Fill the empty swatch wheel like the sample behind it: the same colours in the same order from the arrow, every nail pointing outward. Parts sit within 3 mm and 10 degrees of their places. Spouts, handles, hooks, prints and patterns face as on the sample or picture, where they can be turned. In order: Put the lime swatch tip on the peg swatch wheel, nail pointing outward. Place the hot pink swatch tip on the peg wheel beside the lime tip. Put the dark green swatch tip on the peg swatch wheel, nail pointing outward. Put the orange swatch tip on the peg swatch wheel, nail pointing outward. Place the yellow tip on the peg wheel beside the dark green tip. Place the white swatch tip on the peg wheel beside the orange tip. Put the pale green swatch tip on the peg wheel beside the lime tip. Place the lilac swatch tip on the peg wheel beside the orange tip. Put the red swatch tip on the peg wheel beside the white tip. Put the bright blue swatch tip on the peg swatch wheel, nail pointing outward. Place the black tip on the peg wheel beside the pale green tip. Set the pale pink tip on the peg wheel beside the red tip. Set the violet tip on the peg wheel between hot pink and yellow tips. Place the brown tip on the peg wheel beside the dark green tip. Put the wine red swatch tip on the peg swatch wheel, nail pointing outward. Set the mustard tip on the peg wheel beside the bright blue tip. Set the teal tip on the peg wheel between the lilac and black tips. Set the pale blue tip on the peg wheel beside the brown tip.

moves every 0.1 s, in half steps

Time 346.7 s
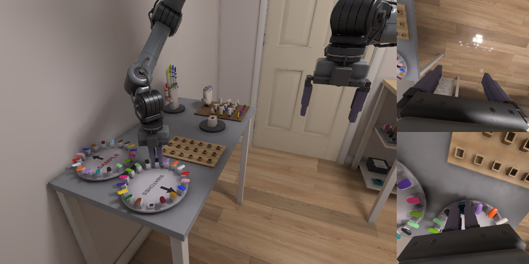C528 R460612404501600500600500507015e469503470 L575557373500600500592500461094e660510382

R498500501501500502500
hold
hold
hold
hold
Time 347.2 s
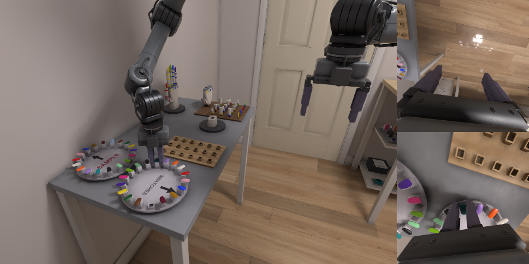C528 R460612404500600500600500507019e469503470 L575557373500600500592500461094e660510382

R500478500
R501460502500500500507
R497464509500502500500
R495478523500506500500
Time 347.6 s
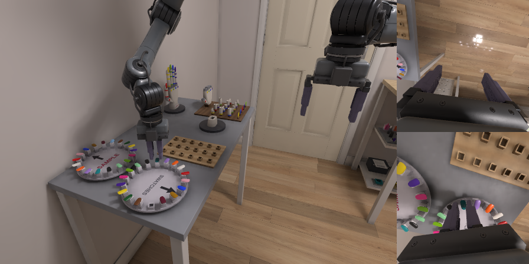C528 R460606405500600500600500507019e468501473 L575557373500600500592500461094e660510382

R489490554500514500500
R483498588499524498500
R477502613500532500500
R472504625500534500500
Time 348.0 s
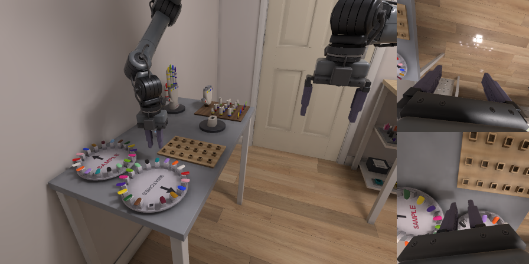C528 R456605423500600500599500489026e468493487 L575557373500600500592500461094e660510382

R472504632500534500500
R472504632500536500500
R474506625500534500500
R476508611500530500500
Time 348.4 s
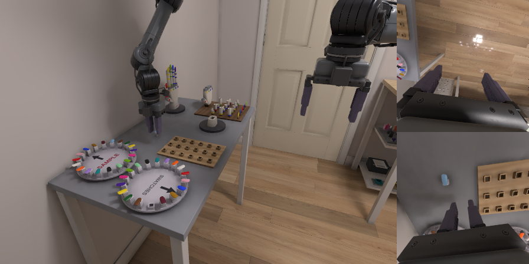C528 R450606452500600500593500463026e471482501 L575557373500600500592500461094e660510382

R482506580500522500500
R489502548500514500500
R494502521
hold
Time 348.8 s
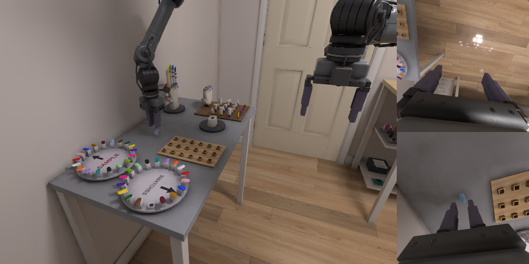C528 R448607464500600500588500452026e473479506 L575557373500600500592500461094e660510382

R502500499
hold
R500502500
R500520500
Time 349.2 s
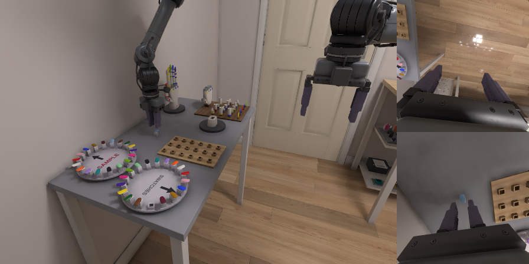C528 R448607464500600500588500453026e473479506 L575557373500600500592500461094e660510382

R501536497500498500500
R501540497
R500534500500498500474
R500522500
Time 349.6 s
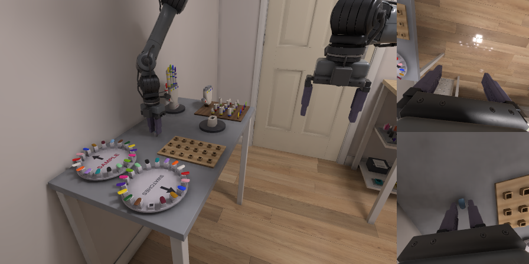C528 R448615464500600500589500454026e474485502 L575557373500600500592500461094e660510382

R500512500
R501506502
hold
hold
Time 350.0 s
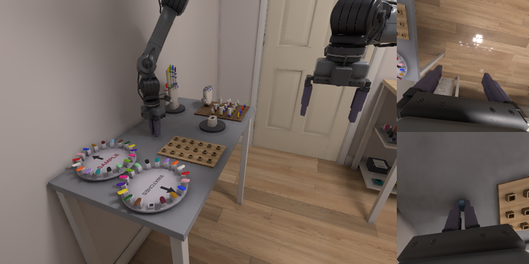C528 R448617464500600500589500454013e474486501 L575557373500600500592500461094e660510382

R500480500
R499456498500502500500
R500444494500506500500
R504444480500514500500
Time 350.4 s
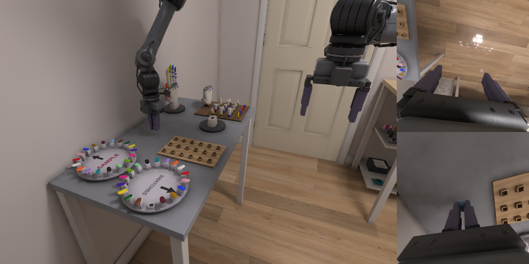C528 R448609463500600500588500452013e474480505 L575557373500600500592500461094e660510382

R509456451500534500500e506498504
R512472422500554500500e516532486
R514488398500568500500
R517498387500578500500
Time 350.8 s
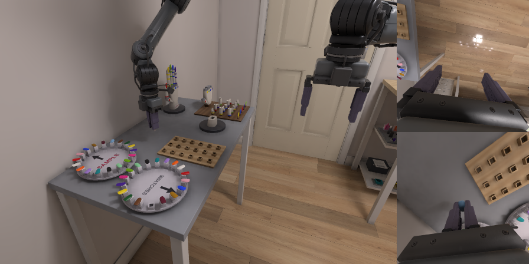C528 R450602448500600500564500423013e478486503 L575557373500600500592500461094e660510382

R519502382500582500500
R519502382500582500500
R519502382500582500500
R518502382500584500500
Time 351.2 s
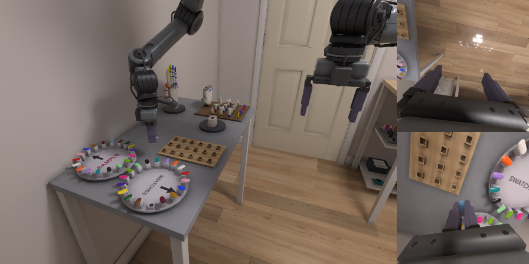C528 R454602421500600500505500400013e489505486 L575557373500600500592500461094e660510382

R518502382500584500500
R518502382500582500500
R518504382500582500500
R518504382500582500500
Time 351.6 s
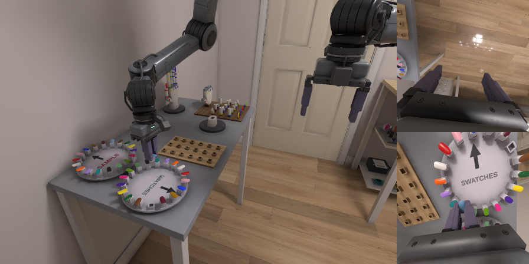C528 R458603395501600500444500417013e500516463 L575557373500600500592500461094e660510382

R518502382501582502500e510514416
R518502384499580503500e499506420
R516502391499576503500e504502418
R514502403500568500500e513500418
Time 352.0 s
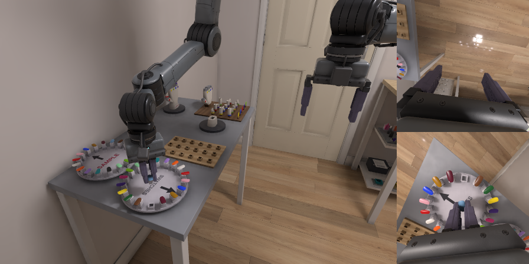C528 R462603369500600500406500466013e502518443 L575557373500600500592500461094e660510382

R512502429500550500500e512498435
R505502458501530502500e506496462
R503502482499514503500e501498485
hold
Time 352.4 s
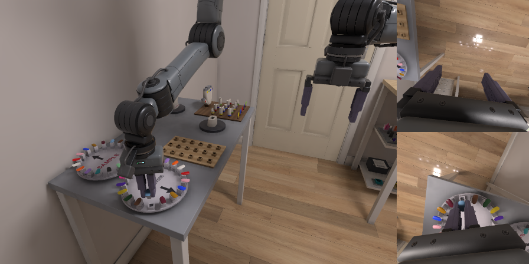C528 R464604357500600500400500492013e504518433 L575557373500600500592500461094e660510382

R499500503500500500500
hold
R500502500
R502512499
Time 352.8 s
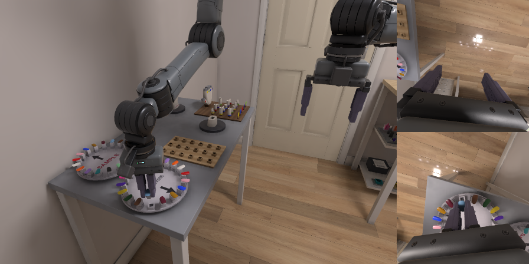C528 R464604358500600500400500493013e504518433 L575557373500600500592500461094e660510382

R503522501
R500526500
R500526500
R499522498
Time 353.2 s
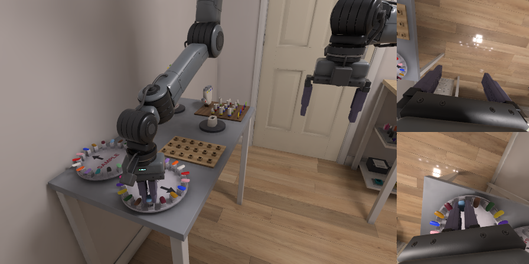C528 R464609358500600500400500493013e503517431 L575557373500600500592500461094e660510382

R500518500
R500516500
R500514500
hold
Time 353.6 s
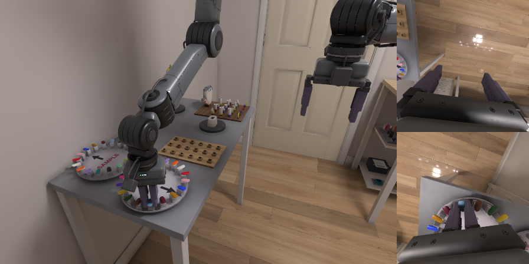C528 R464612358500600500400500492013e502517429 L575557373500600500592500461094e660510382

R500506500
hold
hold
R500504500500500500510
R500500500500500500506
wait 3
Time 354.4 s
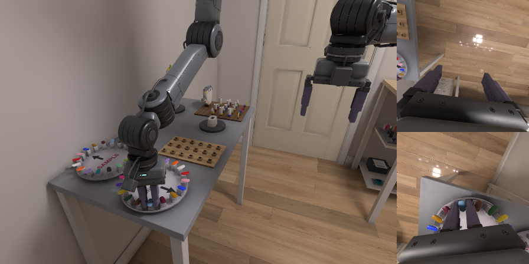C528 R464612358500600500400500492019e502517429 L575557373500600500592500461094e660510382

hold
hold
R500478500
R500456500500500500531
R504446507
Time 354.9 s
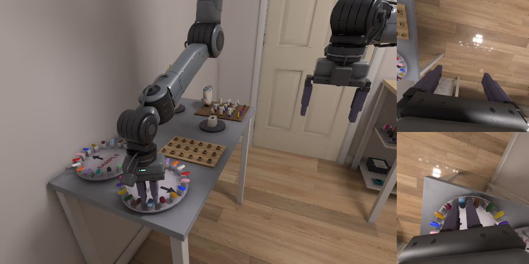C528 R464607358500600500400500492019e503517431 L575557373500600500592500461094e660510382

R510442518
R523434539
R537430561
R548442575
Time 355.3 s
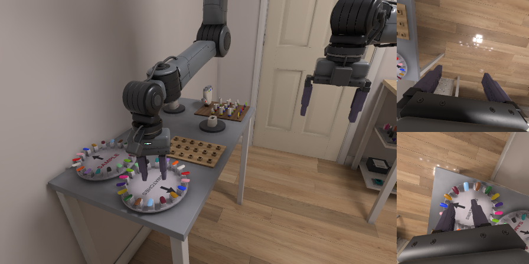C528 R469593366500600500400500492046e511519444 L575557373500600500592500461094e660510382

R548458575
R536478557
R522496535
R510504516
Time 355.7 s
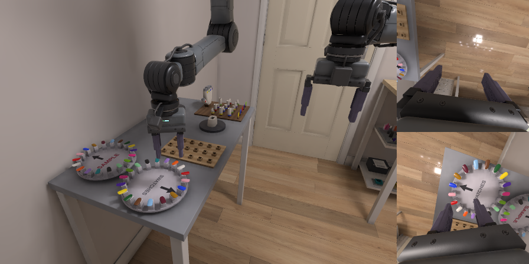C528 R477587378500600500400500492050e518518458 L575557373500600500592500461094e660510382

hold
hold
R500500500
hold
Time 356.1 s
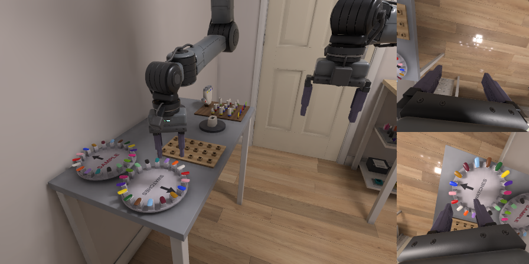C528 R477587379500600500400500492050e519517458 L575557373500600500592500461094e660510382

hold
hold
hold
hold
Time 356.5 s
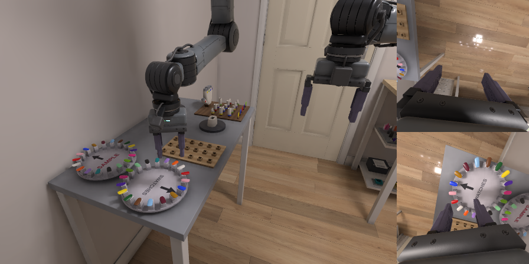C528 R477587379500600500400500492050e519517458 L575557373500600500592500461094e660510382

done
